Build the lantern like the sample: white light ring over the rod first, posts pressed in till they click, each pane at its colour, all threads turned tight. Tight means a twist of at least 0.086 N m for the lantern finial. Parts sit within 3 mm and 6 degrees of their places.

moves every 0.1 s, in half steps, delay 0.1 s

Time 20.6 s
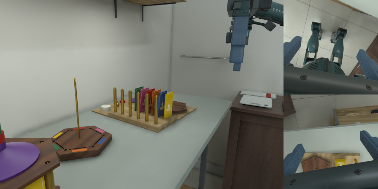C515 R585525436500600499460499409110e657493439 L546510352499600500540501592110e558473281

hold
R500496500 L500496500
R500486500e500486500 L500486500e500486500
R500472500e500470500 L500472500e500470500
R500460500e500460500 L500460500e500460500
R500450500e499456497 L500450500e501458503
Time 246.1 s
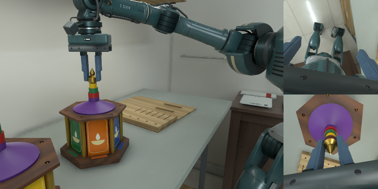C515 R465531400502600501402502518024e521484448 L560477349500600499452501588110e623441315

R502504501500604500500e504490502
R502504501500604500500
R502504501500604500500
R502504501501604498500
R502504501501606498500
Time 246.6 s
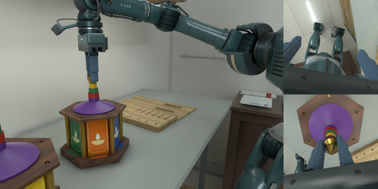C515 R465531400501600500451501587024e522482448 L560477349500600499452501588110e623441315

R504504502503606499500
R504504502503604499500e506488496
R502504501501604498500
R502504501501604498500
R503504499503604499500
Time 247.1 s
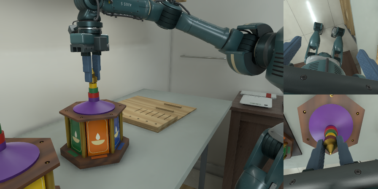C515 R465531400501600500555500584024e523480447 L560477349500600499452501588110e623441315

R503504499503604499500e498504499
R503504499500604500500
R502504501500604500500
R502504501501604498500e499504497
R500504500501604498500
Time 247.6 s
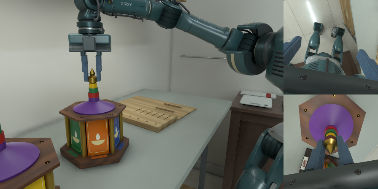C515 R464531400500600500599500511024e523479447 L559477349500600499452501588110e623441315

R500504500500598500500
R500504500500562500500
R502504501501522498500
hold
hold
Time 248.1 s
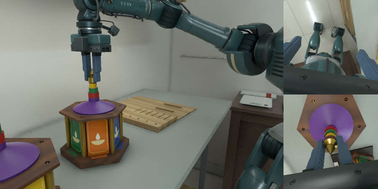C515 R464531400501600501585500447024e523479446 L560476349500600499452501588110e623441315

R502504501500498500510
R502502501500492500508
R502502501501454498500
R500498500500412500500
R498498499500394500500
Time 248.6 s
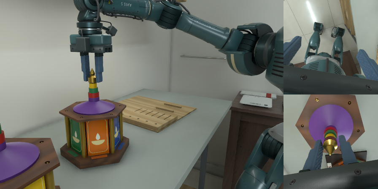C515 R465531400501600501595499468032e523479447 L560477349500600499452501588110e623441316

R500500500498392499500
R501500498498392499500
R500500500500392500500
R500500500500392500500
R500500500500390500500
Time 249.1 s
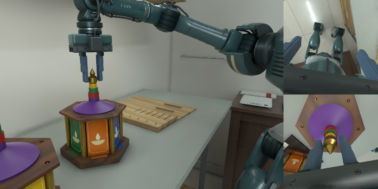C515 R465531400501600500583499556032e522482448 L560476349500600499452501588110e623441316

R500500500500390500500e498500499
R500500500500392500500
R501498498500392500500
R500500500500390500500
R498500499500390500500
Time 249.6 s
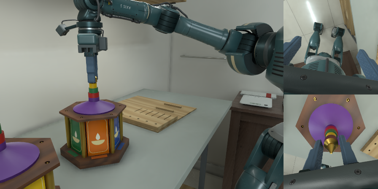C515 R465531400502600500496500600032e521484448 L560477349500600499452501588110e623441315

R500500500500392500500
R500500500500392500500
R500500500498392499500
R500500500498392499500
R500500500500390500500e499500497
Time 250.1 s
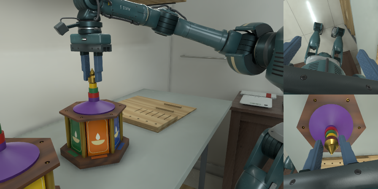C515 R465531400502600500408502539032e521486448 L560477349500600499452501588110e623441315

R500500500500390500500
R500500500500390500500
R500502500500392500500
R500500500500392500500
R500498500500390500500
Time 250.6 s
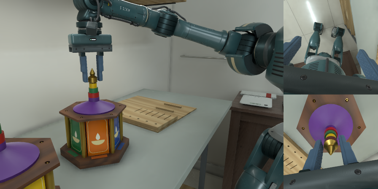C515 R465531400502600501419502442032e520487448 L560476349500600499452501588110e623441315

R500500500500390500500
R500500500500392500500
R500500500500392500496e500498500
R500500500500392500500
R501500498502398501496
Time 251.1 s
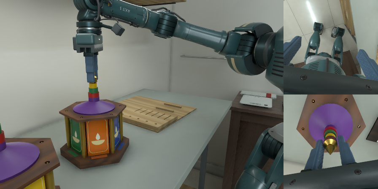C515 R465531400502600500508500400028e520488449 L559476349500600499452501588110e623441315

R500500500502436501500
R499500497501478498496
hold
R499500497500500500496
hold
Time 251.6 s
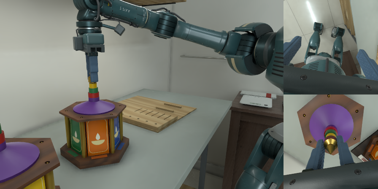C515 R465531400502600502545501411025e520488448 L560476349500600499452501588110e623441315

R499500497499508502500
R499500497499546502500
R501500498499586502500
R501502498500606500500
R502502496500610500500
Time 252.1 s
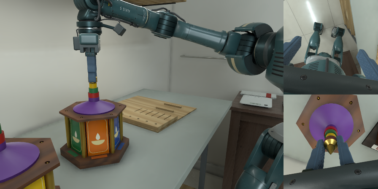C515 R465531400501600501503501400025e520488449 L560477349500600499452501588110e623441315

R502502496500608500500e504490497
R502502496500608500500
R501502498500608500500
R501502498499608502500
R502502496499608502500
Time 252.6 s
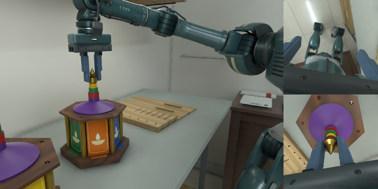C515 R465531400502600501416503445025e520487448 L560477349500600499452501588110e623441315

R502502496500608500500
R502502496498608499500
R502502496500608500500
R502502496500608500500e503490499
R502502496500608500500
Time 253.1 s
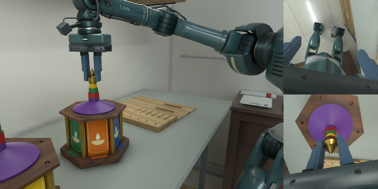C515 R465531400502600501410502543025e521486448 L559476349500600499452501588110e623441315

R502502496500608500500
R502502496500608500500
R502502496500608500500
R501502498500608500500
R501502498500608500500
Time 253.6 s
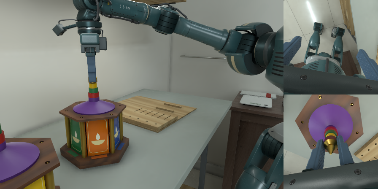C515 R464531400502600500479500598025e521484448 L560477349500600499452501588110e623441315

R501502498502608501500e505488498
R501504498502608501500
R501504498500608500500
R501504498500610500500
R501504498500610500500
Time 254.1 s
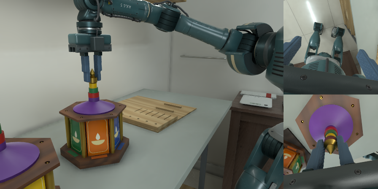C515 R464531400501600500579499562025e522482448 L560476349500600499452501588110e623441315

R501504498500608500500
R501504498500608500500
R501504498500608500500
R501504498500600500500e505488494
R501504498500562500500
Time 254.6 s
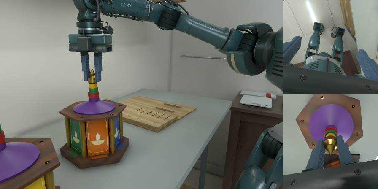C515 R465531400501600501594499466025e523481447 L560476349500600499452501588110e623441315

R500504500500522500500
hold
hold
R501504498500500500510
R501504498500500500508
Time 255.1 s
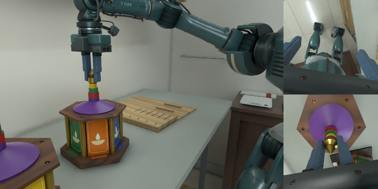C515 R465531400501600501586500449025e523479447 L560476349500600499452501588110e623441315

hold
hold
R499500502500492500500
R500500500500454500500
R500500500500414500500
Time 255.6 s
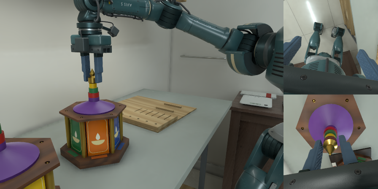C515 R465531400501600501589499454033e523479447 L560476349500600499452501588110e623441316

R500500500500394500500
R500500500500392500500
R500500500500392500500
R498500499500392500500
R498500499500390500500
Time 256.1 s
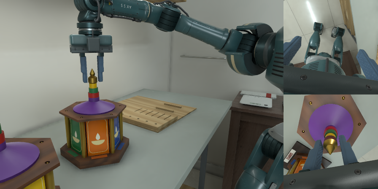C515 R465531400501600500587499549033e522482448 L560477349500600499452501588110e623441316

R500500500500392500500
R502500501501392498500e498502499
R500500500500392500500
R499498497500392500500
R500500500500392500500
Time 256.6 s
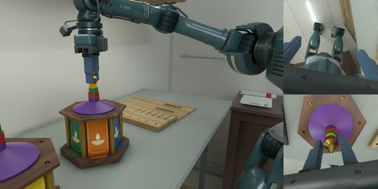C515 R465531400501600500504500600033e521483448 L560476349500600499452501588110e623441315

R500500500500390500500
R500500500500390500500
R500500500500392500500
R500500500498392499500
R500500500499392497500e500502496
